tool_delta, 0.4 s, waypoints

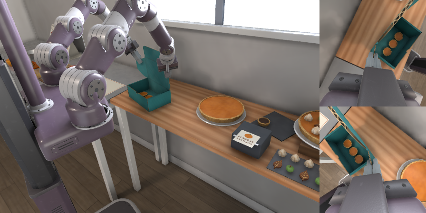R -2 487 1080, -2 85 53, 99 -6 13, 6. L -160 484 1304, 49 85 -19, -45 7 -89, 2. Base. Camera 675, -5 53 85, 100 9 0

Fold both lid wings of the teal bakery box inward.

R500487501481502525498 L499514501517502475501 B500500500
